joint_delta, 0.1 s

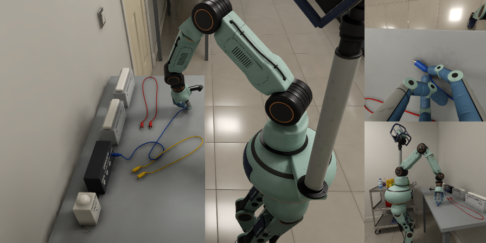R joints 33 42 109 -42 31 -59, 352 -344 29, -17 -33 -93, 42 83 -37, 21, tips 0 28 103, 12 7 147, -12 7 146. Torso joints 322. Base. Camera 272 828 982, 6 -74 -67, -100 -5 -4

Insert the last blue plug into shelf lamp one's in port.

R504511496488492505499t500500500i500500500m499500500
